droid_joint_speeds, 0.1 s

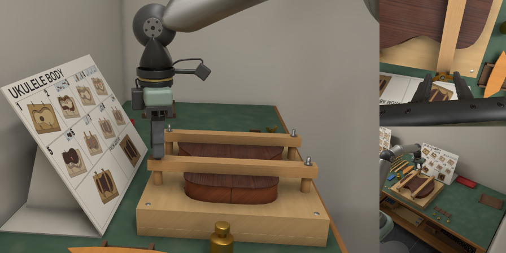R joints -7 41 -2 72 2 67 -10, 659 63 133, 0 0 -100, -26 97 0, 40. Torso joints 505. Base. Camera 543 750 398, 7 -95 -31, -100 -8 1

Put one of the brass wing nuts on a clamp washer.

[0.00, 0.00, 0.00, 0.00, 0.00, 0.00, 0.00, 0.53, 0.000, 0.000, 0.000, 0.00]
